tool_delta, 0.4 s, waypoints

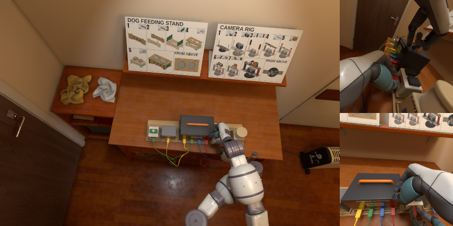R 258 1256 386, -40 90 13, 37 3 93, 0, tips 21 46 153, 24 70 155, 9 54 92. L 352 1369 346, -12 54 84, 99 1 14, 0, tips 19 -47 151, 24 -76 155, 9 -56 79. Base. Camera 2181, 1 93 38, 100 -1 0

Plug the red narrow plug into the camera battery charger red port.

R504503493500500499519t495481501i499512500m500500500 L486494477498500508500t503479492i503522492m500500500 B500500500
